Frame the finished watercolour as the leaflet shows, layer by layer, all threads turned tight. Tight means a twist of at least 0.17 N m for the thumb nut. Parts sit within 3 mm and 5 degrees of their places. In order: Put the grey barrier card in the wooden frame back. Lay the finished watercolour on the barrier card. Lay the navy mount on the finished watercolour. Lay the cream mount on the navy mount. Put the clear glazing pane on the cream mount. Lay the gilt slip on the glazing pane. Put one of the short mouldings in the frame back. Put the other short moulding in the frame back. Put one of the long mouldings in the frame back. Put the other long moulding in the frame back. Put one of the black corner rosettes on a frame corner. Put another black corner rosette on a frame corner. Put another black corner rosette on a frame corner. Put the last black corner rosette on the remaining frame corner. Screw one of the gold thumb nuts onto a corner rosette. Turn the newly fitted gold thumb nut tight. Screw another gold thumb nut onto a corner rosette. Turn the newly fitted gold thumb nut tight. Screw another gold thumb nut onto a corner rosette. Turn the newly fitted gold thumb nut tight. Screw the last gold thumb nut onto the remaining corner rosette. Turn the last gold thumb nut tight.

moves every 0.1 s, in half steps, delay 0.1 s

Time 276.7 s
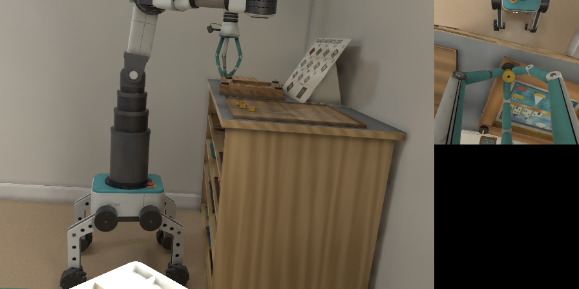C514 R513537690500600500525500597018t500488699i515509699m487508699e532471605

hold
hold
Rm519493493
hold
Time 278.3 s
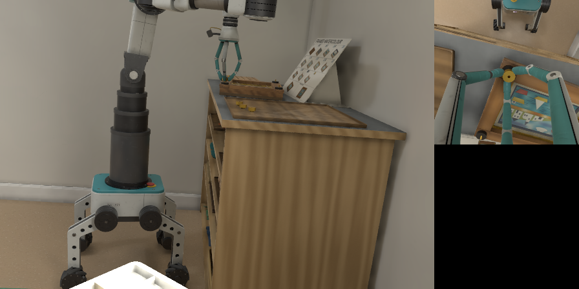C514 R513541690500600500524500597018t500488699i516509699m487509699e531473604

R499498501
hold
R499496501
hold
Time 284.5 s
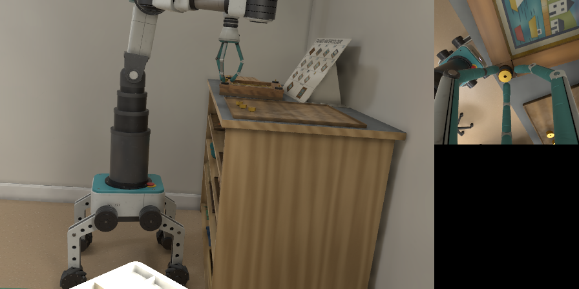C514 R514542691500600500568500427034t500476699i521512699m480512700e532474605

R497498503500348500500e497496494
R497498503500348500500
R497498503500348500500
R497498503500348500500
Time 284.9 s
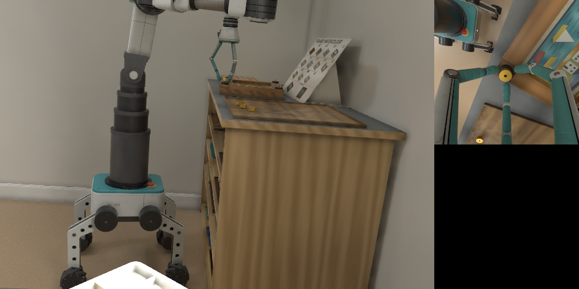C514 R514542691500600500600500506034t500476699i521512699m480512700e532474605

R497498503500346500500e497498497
R497498503499346501500
R497498503499356501500
R497498503500398500500
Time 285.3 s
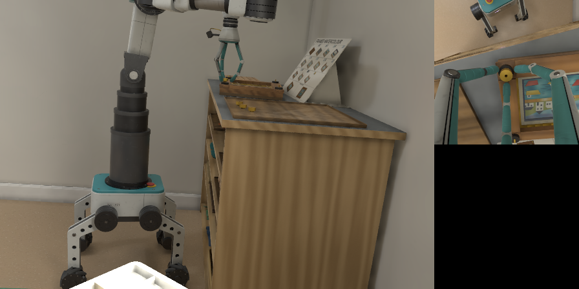C514 R514542692500600500558500582034t500476699i521512699m480512700e532474605

R497498503500444500500
hold
hold
hold
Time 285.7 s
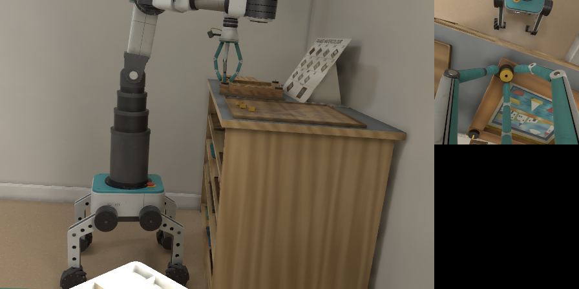C514 R514541692500600500516500599034t500476699i521512699m480512700e532474606

hold
Rt500504500i496498500m505497500
hold
Rt500504500
Rt500504500i496498500m505497500
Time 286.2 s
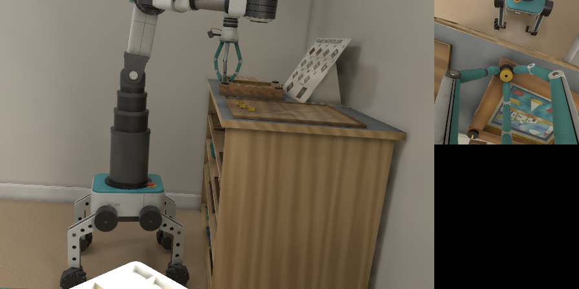C514 R514542692500600500516500599027t500479699i518510699m483510700e532474606

Rt500504500
Rt500499500i496498500m505497500
Rt500501500i499500500m502499499
Rt500506498i494496498m508496497
Rt500511497i488493495m513492494
Rt500513496i484491494m517490493
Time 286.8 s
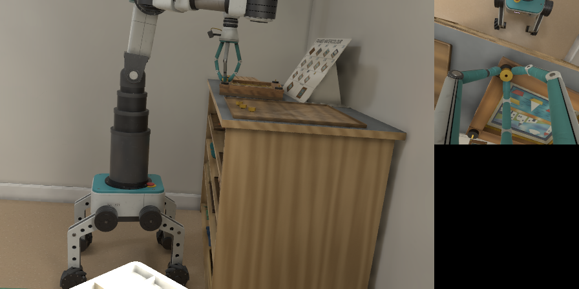C514 R514542692500600500516500599019t500483699i514508699m487507700e532474606

R499498501500526500500
R499498501500574500500t500507498i490495496m511494496e496496493
R499498501500618500500
R499498501499644499500i489495496
R499498501499652499500
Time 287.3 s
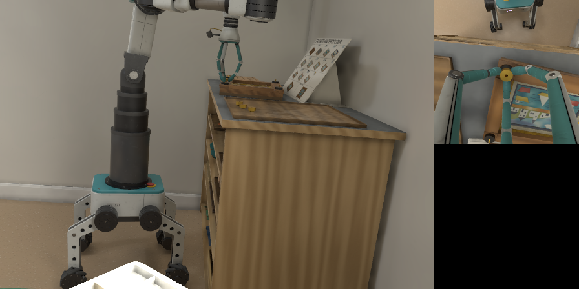C514 R514542692500600500547500588019t500483699i514508699m488507699e532474605

R499498501499654499500
R499498501501654499500t500509497i488494496m513494495e495502488
R499498501501654499500t500511497i486494496m514493495
R499496501501654499500t500512496i485493495m516492494
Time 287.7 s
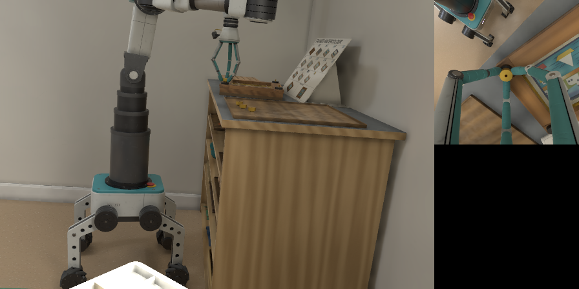C514 R514542691500600499598500520019t500482699i514507699m488507699e532474606

R499498501500654500500
R499498501500654500500e496500490
R499498501500654500500
R500496503499654499500
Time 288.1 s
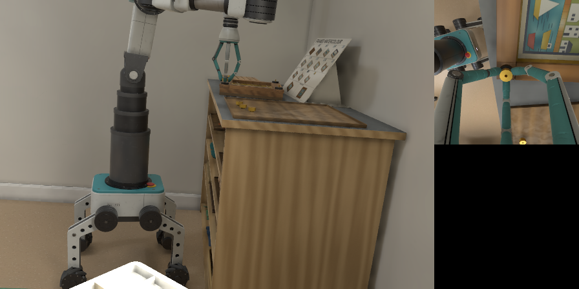C514 R513542691499600500577500437018t500483699i514508699m487507699e532475605

R500498503499652499500
R500498503499652499500
R499498501500654497500e496500490
R500496500500654497500
